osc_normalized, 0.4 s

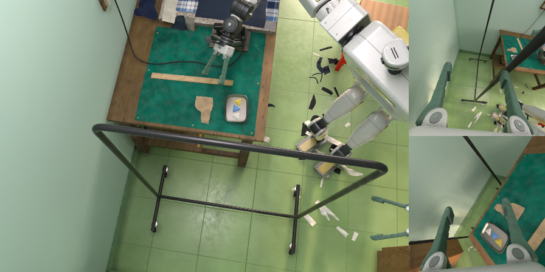R 584 -515 300, 74 39 -55, 6 -85 -52, 124. L 514 372 495, 59 -59 -55, -71 -70 0, 124. Camera 1053 158 1868, -16 -28 -95, -81 59 -4

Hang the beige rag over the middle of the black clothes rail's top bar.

[0.182, 0.076, -0.571, -0.004, 0.298, -0.278, -1.00, 0.000, 0.000, 0.000, 0.000, 0.000, 0.000, -1.00]
